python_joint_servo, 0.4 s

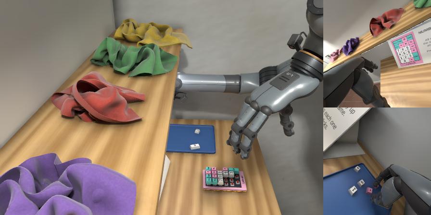R joints 10 45 17 63 54 -56 -26, 516 -653 45, 0 0 -100, 99 -11 0, 10, tips 17 28 123, 25 65 125, 6 44 75, -13 40 66. L joints 89 52 -59 109 -112 93 -107, 500 -1 393, 0 0 -100, -100 0 0, 96, tips 17 13 122, 29 -106 123, 6 -107 125, -18 -107 121. Torso joints 727. Camera 825 399 715, -27 -84 -47, -95 32 -3
right.servo_j([0.169, 0.785, 0.289, 1.095, 0.937, -0.970, -0.447])
right.gripper.move(0.010)
right.move_thumb(0.017, 0.028, 0.123)
right.move_index(0.025, 0.065, 0.125)
right.move_middle(0.006, 0.044, 0.075)
right.move_ring(-0.013, 0.040, 0.066)
left.servo_j([1.549, 0.908, -1.022, 1.896, -1.958, 1.619, -1.875])
left.gripper.move(0.096)
left.move_thumb(0.017, 0.013, 0.122)
left.move_index(0.029, -0.106, 0.123)
left.move_middle(0.006, -0.107, 0.125)
left.move_ring(-0.018, -0.107, 0.121)
torso.move(0.727)

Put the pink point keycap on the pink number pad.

right.servo_j([0.209, 0.767, 0.264, 1.013, 0.940, -0.923, -0.486])
left.servo_j([1.550, 0.908, -1.021, 1.897, -1.958, 1.620, -1.874])
